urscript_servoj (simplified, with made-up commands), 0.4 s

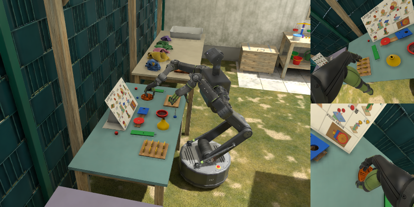R joints 89 43 -91 104 -128 83 -97, 551 -197 76, 0 0 -100, 94 -33 0, 40, tips 15 20 124, 24 74 126, 6 75 125, -10 40 66, -21 39 60. L joints 120 76 -75 115 92 -98 39, 393 341 317, 0 0 -100, -100 0 0, 96, tips 15 12 123, 21 -106 124, 4 -106 125, -13 -107 122, -28 -104 102. Torso joints 308. Base. Camera 778 1930 1282, -11 -85 -52, -99 12 2
right: servoj([1.5493, 0.7535, -1.5903, 1.8093, -2.2370, 1.4415, -1.6963])
right: rq_move(149)
right: set_thumb([0.015, 0.020, 0.124])
right: set_index([0.024, 0.074, 0.126])
right: set_middle([0.006, 0.075, 0.125])
right: set_ring([-0.010, 0.040, 0.066])
right: set_little([-0.021, 0.039, 0.060])
left: servoj([2.0894, 1.3259, -1.3147, 2.0095, 1.6005, -1.7040, 0.6827])
left: rq_move(0)
left: set_thumb([0.015, 0.012, 0.123])
left: set_index([0.021, -0.106, 0.124])
left: set_middle([0.004, -0.106, 0.125])
left: set_ring([-0.013, -0.107, 0.122])
left: set_little([-0.028, -0.104, 0.102])
set_torso([0.308])
set_base([0.000, 0.000, 0.0000])

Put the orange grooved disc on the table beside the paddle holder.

right: servoj([1.5457, 0.8703, -1.5839, 1.7691, -2.2178, 1.3495, -1.8248])
right: rq_move(148)
right: set_thumb([0.015, 0.019, 0.124])
right: set_index([0.024, 0.075, 0.126])
right: set_little([-0.021, 0.039, 0.059])
